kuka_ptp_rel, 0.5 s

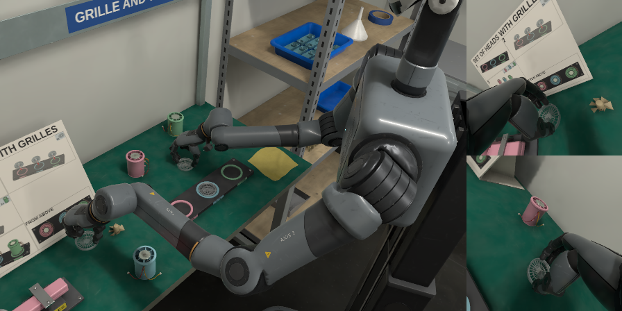R joints 7 20 -19 82 4 -48 29, 589 -266 22, 1 0 -100, 100 -6 1, 43, tips 17 16 124, 26 73 124, 6 77 124, -13 40 66. L joints 32 22 -33 68 17 -51 30, 698 179 95, 2 1 -100, -100 9 -2, 39, tips 15 -19 123, 26 -72 124, 6 -77 125, -14 -43 57. Torso joints 792. Camera 221 815 1042, 14 -75 -65, -96 -27 10

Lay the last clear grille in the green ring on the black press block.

R: PTP_REL {A1 0.01, A2 0.02, A3 0.01, A4 -0.02, A5 0.05, A6 0.02, A7 -0.02}
R: GRIP(24.0)
R: SET_thumb({thumb_x 1.3, thumb_y 16.2, thumb_z -5.3})
R: SET_index({index_x -1.1, index_y -7.6, index_z -3.0})
R: SET_middle({middle_x 0.0, middle_y -8.2, middle_z -2.3})
R: SET_ring({ring_x 0.0, ring_y 0.1, ring_z -4.4})
L: GRIP(23.9)
